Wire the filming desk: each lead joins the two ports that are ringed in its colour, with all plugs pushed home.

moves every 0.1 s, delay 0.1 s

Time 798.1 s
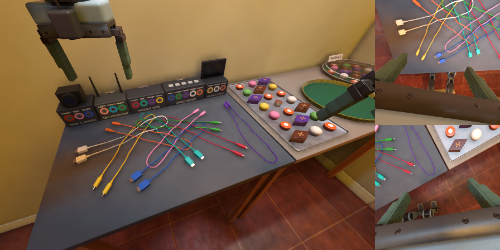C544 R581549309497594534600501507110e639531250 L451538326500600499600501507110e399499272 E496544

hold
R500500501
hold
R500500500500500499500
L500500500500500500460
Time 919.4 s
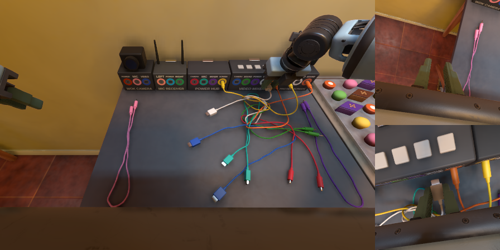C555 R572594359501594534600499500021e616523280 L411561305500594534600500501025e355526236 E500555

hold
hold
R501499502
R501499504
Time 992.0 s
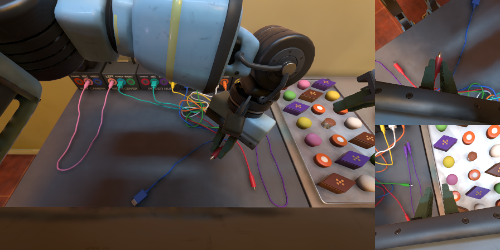C555 R585562306500594534600500501019e642528238 L512578289473594479440500580011e450515297 E500555

L467496534500535501500
L467499535500536501500e478497502
L468500535501536500500e476495501
L468500535501536500500
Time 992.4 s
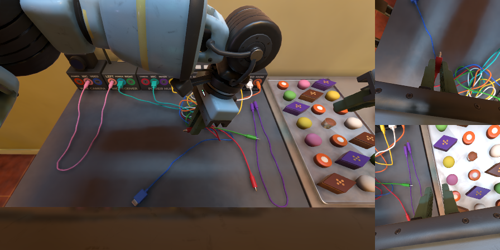C555 R585562306500594534600500501019e642528238 L498577303466594496489500599011e440514297 E500555

L468500535501536500500
L469500535500535501500
L470500535500535501500
L471500534500536501500
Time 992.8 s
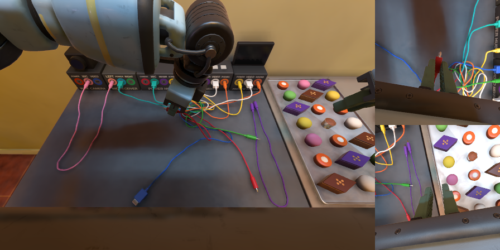C555 R585562306500594534600500501019e642528238 L484577318468594513540500592011e426515297 E500555

L470500534501536500500
L471500534501536500500
L471500534500536501500
L471500534500535501500e465503489
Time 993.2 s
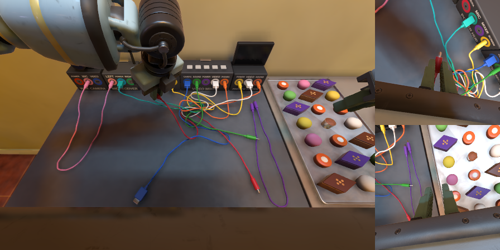C555 R585562306500594534600500501019e642528238 L472577333480594528581500558011e410517294 E500555

L472503534500535500500
L474510536501534500500
L476520536501530501500
L482529532500522501500
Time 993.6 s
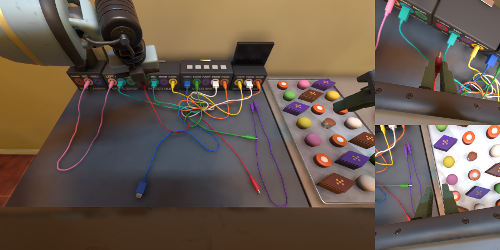C555 R585562306500594534600500501019e642528238 L460582348495594534599500514011e397522290 E500555

L489533527500515500500
L495529519500508500500
L498520511
L500510504
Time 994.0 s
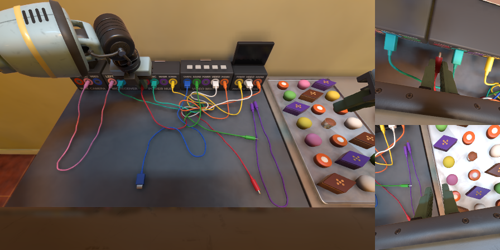C555 R585562306500594534600500501019e642528238 L457594357500594534600500500011e397529291 E500555

hold
hold
hold
L501500502
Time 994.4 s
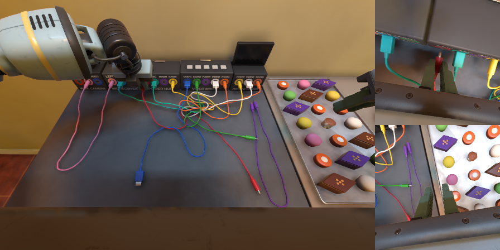C555 R585562306500594534600500501019e642528238 L457594357500594534600500500011e397530291 E500555

L501500504501500501500
L501500505
L500500506
L500500508
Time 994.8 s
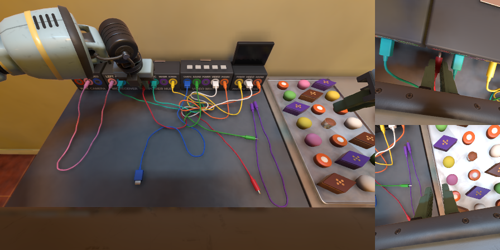C555 R585562306500594534600500501019e642528238 L457594359499594535600501500011e398530292 E500555

L500500510
L500499512502500499500
L500499513
L500499514504500500500
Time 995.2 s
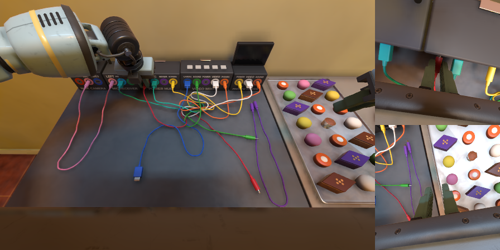C555 R585561306500594535600500501019e642528239 L458595362500594534600500500011e400531293 E500555

L500499512
L500499513
hold
hold
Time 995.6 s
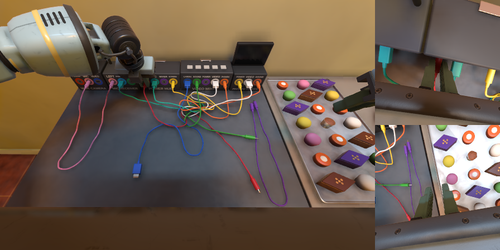C555 R585561306500594535600500501019e642528239 L458595362499594534600501500011e401531294 E500555

hold
hold
L500499507503500499500
L500499502502500499510
L500499500502500500508
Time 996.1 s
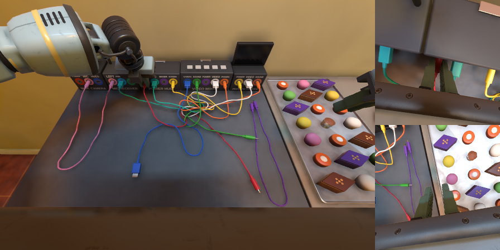C555 R585562306500594535600500501019e642528239 L457595361499594534600501500011e400531293 E500555

L500500499501500500500
hold
L500499499
L500493497
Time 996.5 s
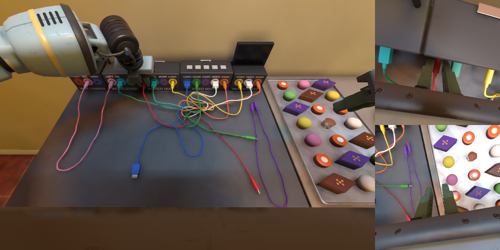C555 R585562306500594534600500501019e642528238 L458594361500594535600500500019e400530292 E500555

L500484492500499500515
L501477481500493500500e494482495
L501475471500485500500
L500482468500475500500
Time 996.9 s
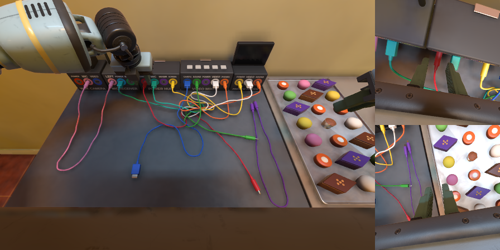C555 R585561306500594534600500501019e642528238 L458586355497594535600500507034e397524290 E500555

L500491470500467499500
L500498473499463499500
L499500475499463500500
L499500475499463500500
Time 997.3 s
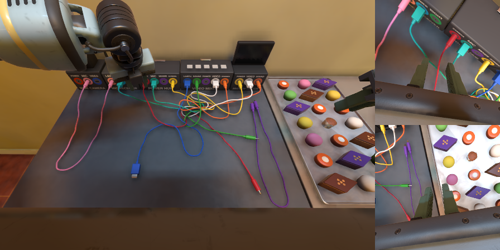C555 R585561306500594534600500501019e642527238 L457583341480594528581500558034e400521291 E500555

L499500475500463500500e511496504
L500501474500463499500e512495504
L501501474500462499500
L501501474500462500500
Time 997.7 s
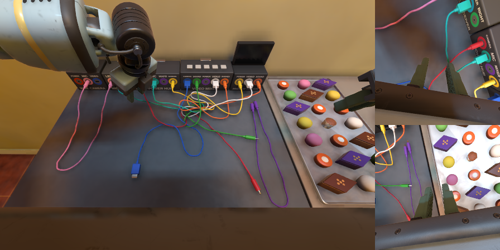C555 R585561306500594534600500501019e642528238 L457583332469594516545500589034e405520293 E500555

L501500474499463500500
L501500474499463499500
L502500474500463499500
L502501474500463500500
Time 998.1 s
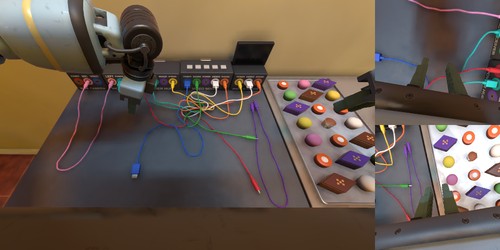C555 R585561306500594534600500501019e642528238 L458583321466594497491500600034e405521293 E500555

L503500474500463500500e496500498
L504500475500463500500e494498497
L504500476500463500500e491499496
L504500475499463499500e486501494
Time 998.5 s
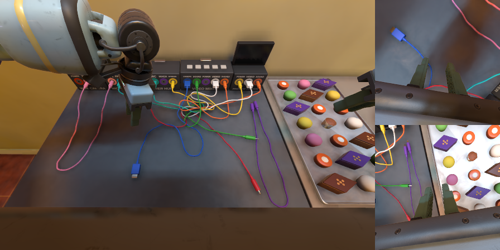C555 R585561306500594534600500501019e642528238 L459583308473594478435500576034e403521292 E500555

L504500475500463499500e485500493
L504501475500462500500e484500492
L505503475500463500500e480501490
L505509474499466500500e479505490
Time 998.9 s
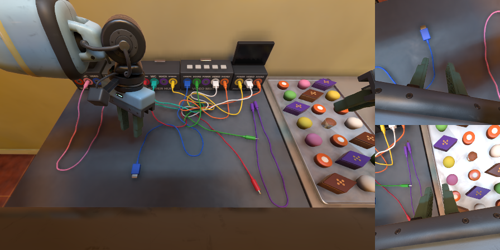C555 R585561306500594534600500501019e642528238 L461584297489594468405500531034e395521289 E500555

L504514474499470500500e481504490
L503517480500479500500e486505493
L502516487500489500500
L500510494
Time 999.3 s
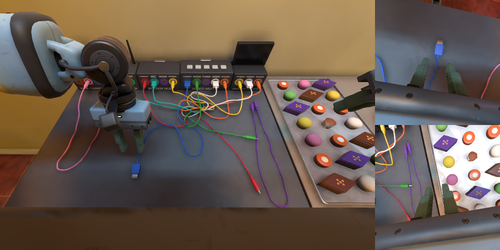C555 R585561306500594534600500501019e642528238 L463589289500594466400500500034e390524286 E500555

hold
hold
hold
L499507497
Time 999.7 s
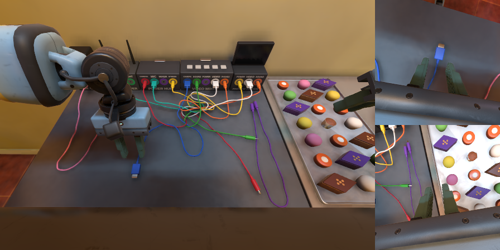C555 R585561306500594534600500501019e642528238 L463591288500594465400500499034e390524286 E500555

L498516494
L498524491
L498527490500501499500
L498523492
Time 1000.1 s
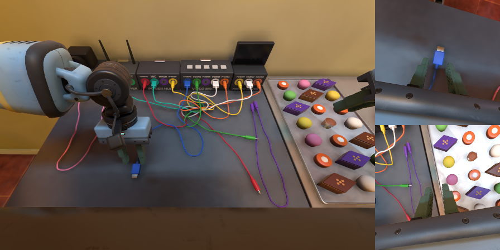C555 R585561306500594534600500501019e642528238 L462600285500594465400500499034e389529286 E500555

L499515495
L500507497
hold
hold
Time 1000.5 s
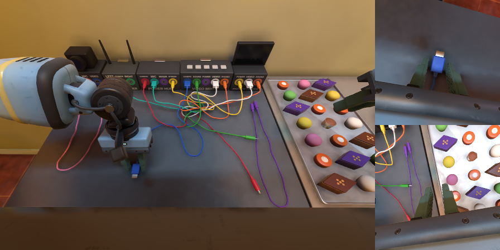C555 R585561306500594534600500501019e642528238 L462604283501594465400501500034e389531286 E500555

L500501500500500500466
hold
hold
hold
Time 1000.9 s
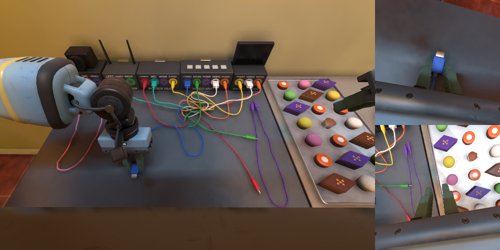C555 R585561306500594534600500501019e642528238 L461604283500594465400500500021e389531286 E500555

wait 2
L501493500
L501483500
L499468501500504500500
L497459502500510500500e501476498
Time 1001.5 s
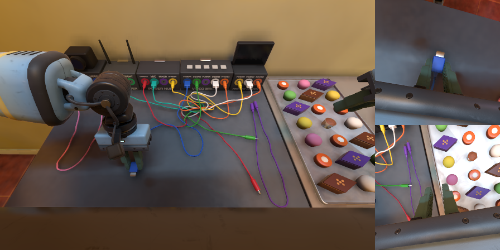C555 R585561306500594534600500501019e642528238 L461594284499594466400501504021e388528285 E500555

L491457509500521500500
L484462516500530501500
L480474521500534501500
L478484524500535501500
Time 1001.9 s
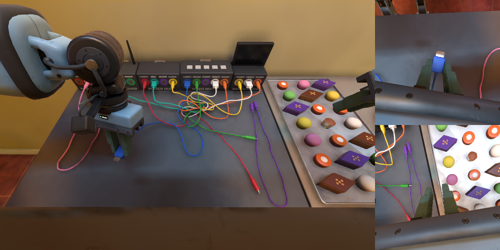C555 R585562306500594534600500501019e642528238 L455581290487594468408500540021e389520285 E500555

L477492526500536501500
L477497527500536500500e500497499
L478499527500536500500e499496498
L478499528501536501500e498491496
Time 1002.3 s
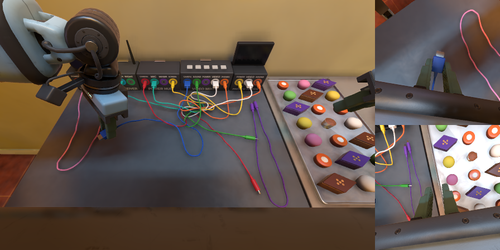C555 R585561306500594534600500501019e642528238 L446579301473594479441501581021e389519284 E500555

L478499528501536501500e494492494
L478500528500536500500e492496493
L478501528500536500500e489501492
L479500528501536500500e487504491
